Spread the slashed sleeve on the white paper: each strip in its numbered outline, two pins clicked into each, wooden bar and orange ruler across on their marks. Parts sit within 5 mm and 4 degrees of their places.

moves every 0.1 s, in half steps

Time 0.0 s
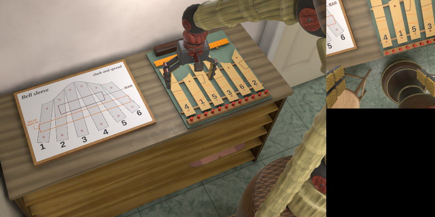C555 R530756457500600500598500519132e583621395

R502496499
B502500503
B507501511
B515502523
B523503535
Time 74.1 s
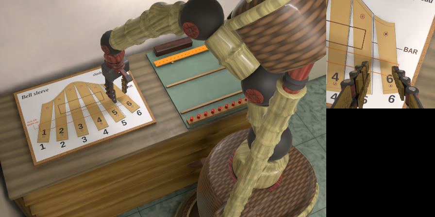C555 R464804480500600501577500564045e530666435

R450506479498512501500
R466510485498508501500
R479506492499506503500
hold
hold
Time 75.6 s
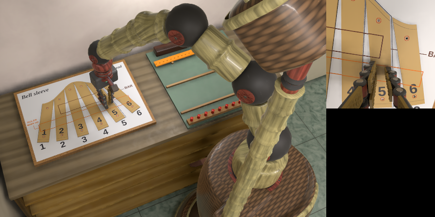C555 R455812476500600500581500558016e522672435

R502504499
R504500500
R508498503
R510498502
R510498502
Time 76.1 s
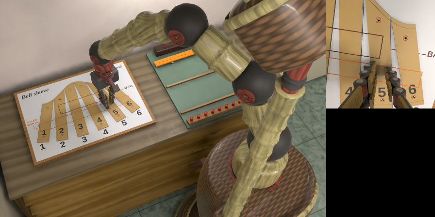C555 R456813477500600500581500558016e522672436

hold
hold
hold
R503492501
R503484501
R502476499
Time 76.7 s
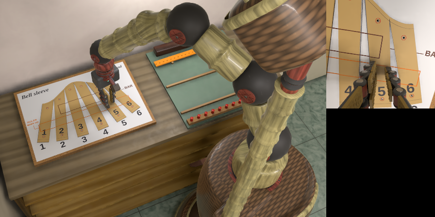C555 R456812477500600500581500558017e523672436

R504468498
R506452499
R516436501500500500503
R545430505500502500500
R574436507500504500500
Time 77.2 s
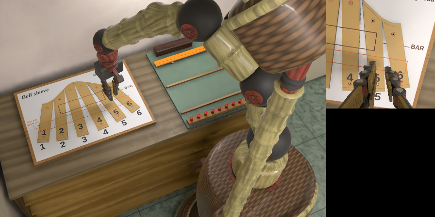C555 R462798477499600500582500558017e530664433

R597450509500504500500
R608468509499504498500
R611484510499504498500
R613492511499504498500
R614494512501504497500
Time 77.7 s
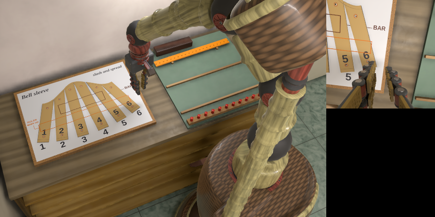C555 R490792480499600500584501555020e548654429

R613496511501504497500
R615498510499504498500
R615498510499504498500
R614498512501504497500
R614498512501504497500
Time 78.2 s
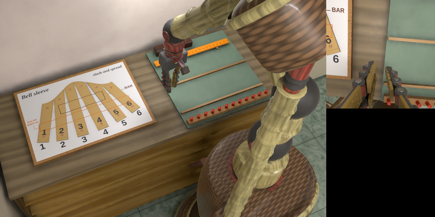C555 R519792482499600500586501552020e563649425

R614498512501504497500
R615498510501504497500
R615498510501504497500
R614498512501504497500
R614498512501504497500
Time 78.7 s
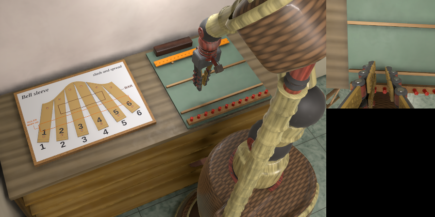C555 R548792485499600500587501549020e576646420

R615498510499504498500
R615498510501504497500
R615500510501506497500
R613500511
R614500512500504496500
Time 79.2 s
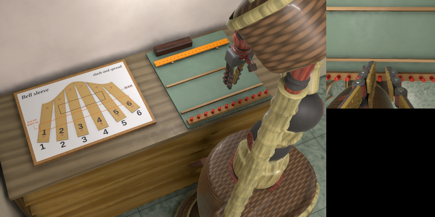C555 R578792488498600500589502545020e584645418

R613504511500504496500
R613508511501504497500
R611514510501504497500
R606520509500504496500
R592526507500504496500
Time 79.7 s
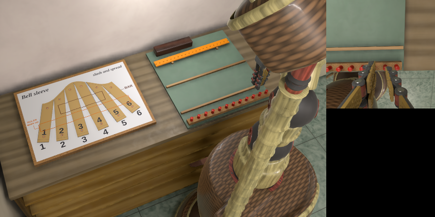C555 R606796490499600500591501542020e592647424

R574526507501504497500
R550522503
R530516503
R514508502
hold
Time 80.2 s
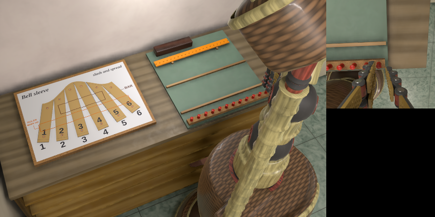C555 R615801491499600500591501541020e597650430

hold
hold
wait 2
R498498496
hold
hold
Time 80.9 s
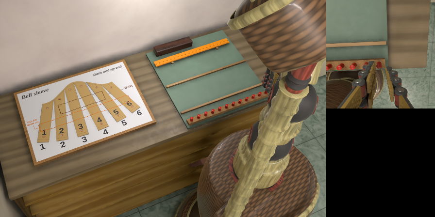C555 R615801491500600500591500541020e597650430

hold
R495504498
R493512499
R495522498
R497526499
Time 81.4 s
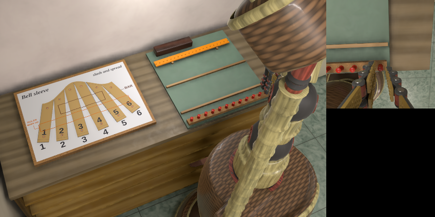C555 R614805491500600500591500541020e597651432

R499526498
R501524497
R501516497
R499508498
hold
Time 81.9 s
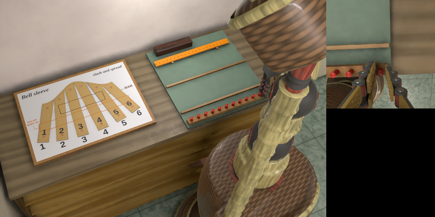C555 R614810491500600500591500541020e598653436

hold
R501496497500500500481
hold
hold
hold
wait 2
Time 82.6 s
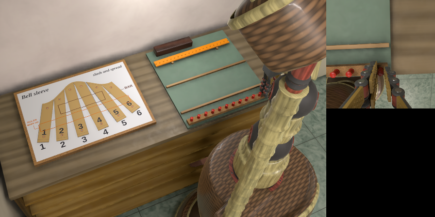C555 R614810491500600500591500541010e598653436

hold
hold
hold
hold
hold
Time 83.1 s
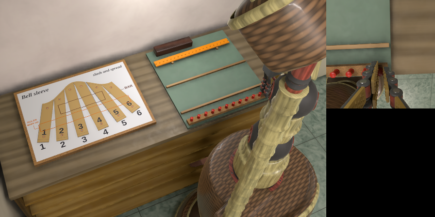C555 R614810491500600500591500541008e598653436

hold
R499486498
R499472498
R492450497
R480438496
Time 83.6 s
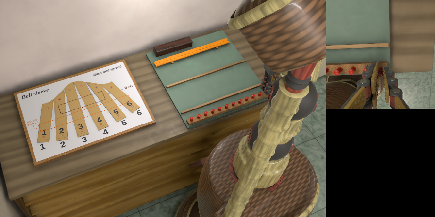C555 R613805491500600500591500541008e597651432

R450436493
R421446491
R399460488
R392474487
R389486486
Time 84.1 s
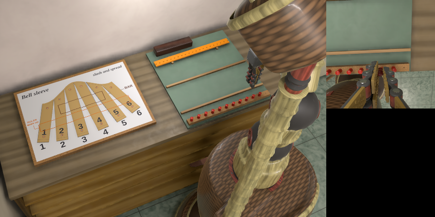C555 R593793489501600500591499541008e588645420

R388492487
R386496488
R385498486
R387498485
R388498487
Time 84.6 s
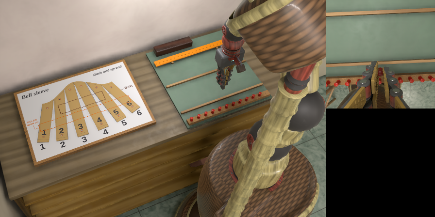C555 R564792486501600500591498541008e581645419

R386498488
R386500488
R388500487
R388498487
R388498487
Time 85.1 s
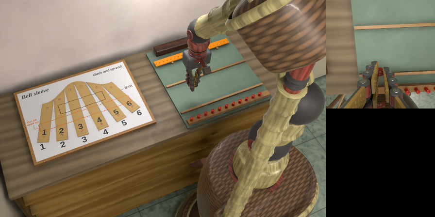C555 R535792483501600501591499541008e571647422

R386498488
R386498488
R388498487
R388500489
R388500489
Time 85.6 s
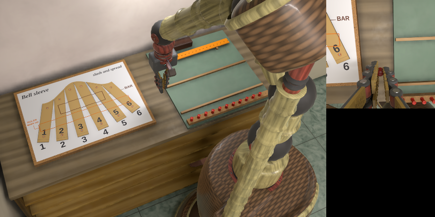C555 R506792480501600501591499541008e557650426

R387498489
R388498489
R388500489
R388500489
R388498489
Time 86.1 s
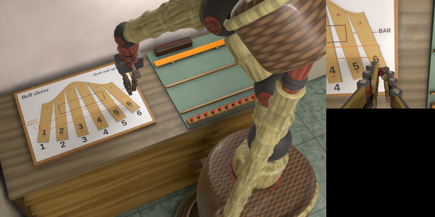C555 R479792478501600501591499541008e541657429

R390498488
R388498489
R388498489
R390498488499500503500
R390498488
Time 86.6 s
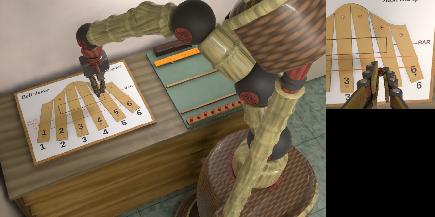C555 R447792475501600500591499541008e524666431

R391500490
R391502490
R390506488
R391510490
R396518490
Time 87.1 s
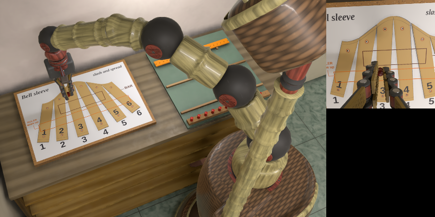C555 R417794472501600500591499541008e505683432

R402526489
R418532490
R437534492
R458528496
R477520498
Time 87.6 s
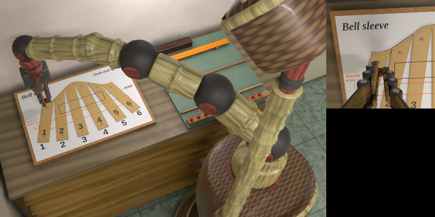C555 R397803470501600500591499541008e491703433

R491508500
hold
hold
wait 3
R504496500
R505494502
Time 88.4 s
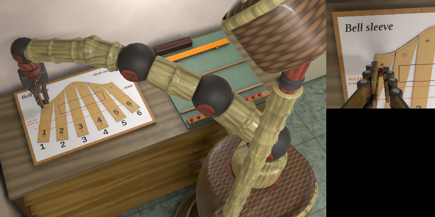C555 R395804470500600500591500541008e490705433

hold
hold
hold
R506504499
R506514499
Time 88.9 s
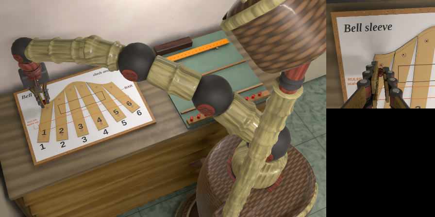C555 R396805470500600500591500541008e491705433

R506518499
R503516501
R503510501
R504508498
R504508498
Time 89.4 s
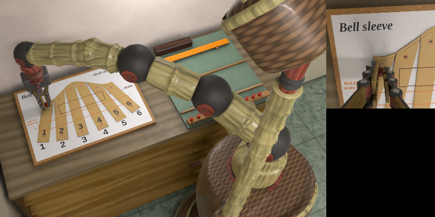C555 R396810470500600500591500541008e490707433

R502512499
R504512498
R505514497
R507516497
R509518496
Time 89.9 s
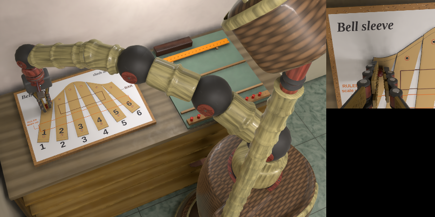C555 R396812470499600501591500541008e490708433

R509516496
hold
hold
R505504497
R504498498499500498511
hold
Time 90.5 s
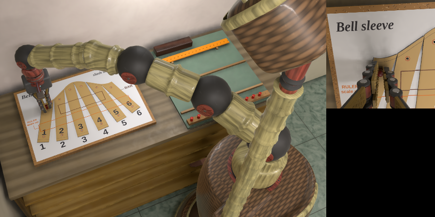C555 R396813470500600501591500541008e489709434

R504496498
hold
hold
hold
R503494501
